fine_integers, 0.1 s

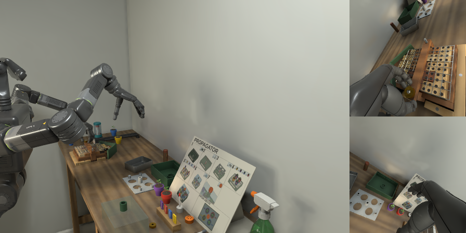R 524 -140 383, 0 0 -100, 100 9 0, 96, tips 15 -12 123, 21 106 124, 4 106 125, -13 107 122, -28 104 102. L 322 499 83, -1 0 -100, -83 55 1, 36, tips 14 -21 124, 24 -72 125, 6 -72 125, -10 -41 60, -22 -41 54. Base. Camera 365 -1448 713, 27 93 -25, 96 -28 -1
52406,-14046,38309,21131,23238,-13,9600,1496,-1206,12306,2111,10566,12424,395,10633,12532,-1254,10669,12162,-2815,10436,10222,32177,49901,8269,14842,-27557,-57,3608,1438,-2106,12423,2441,-7246,12547,575,-7182,12500,-998,-4087,5978,-2190,-4064,5434,0,0,0

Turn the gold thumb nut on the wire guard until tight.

52420,-14031,38299,21140,23248,-16,9600,1492,-1200,12307,2113,10562,12425,393,10631,12533,-1256,10666,12164,-2816,10434,10224,32206,49874,8280,18134,-25605,15,3681,1447,-2122,12427,2337,-7294,12553,652,-7227,12497,-1000,-4064,6399,-2212,-4022,5583,-3,-3,1
